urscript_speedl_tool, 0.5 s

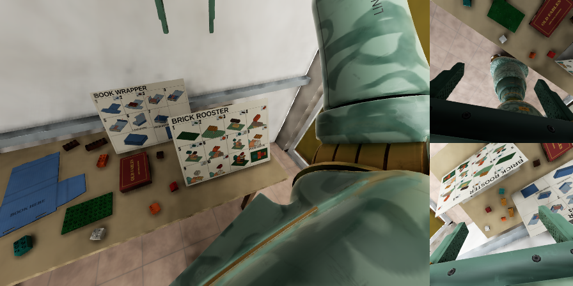R -70 82 480, 0 100 0, -100 0 -4, 110. L -414 154 85, 0 100 0, 75 -1 66, 110. Base. Head -41 49. Camera 593, 0 75 66, 100 0 0

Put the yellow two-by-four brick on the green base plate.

speedl(in_tool([0.000, 0.000, 0.000, 0.00, 0.00, 0.00]), a=5) # right
rq_move(0) # right
speedl(in_tool([0.000, 0.000, 0.000, 0.00, 0.00, 0.00]), a=5) # left
rq_move(0) # left
set_base([0.019, -0.170, 0.529])
set_head([0.00, 0.00])
